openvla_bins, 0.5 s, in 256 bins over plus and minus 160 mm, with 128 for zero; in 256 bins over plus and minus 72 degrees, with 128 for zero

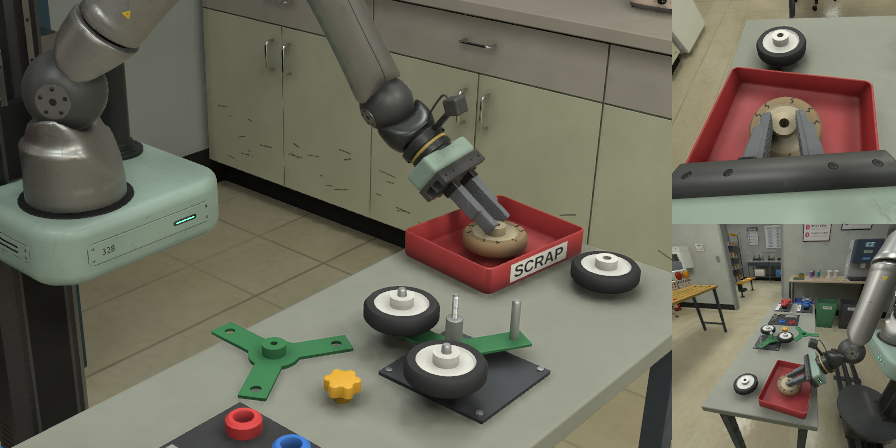R 218 -7 1486, 65 74 -17, -58 34 -75, 26. Camera 662, 0 -91 -42

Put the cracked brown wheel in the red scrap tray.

129 128 128 128 128 128 118
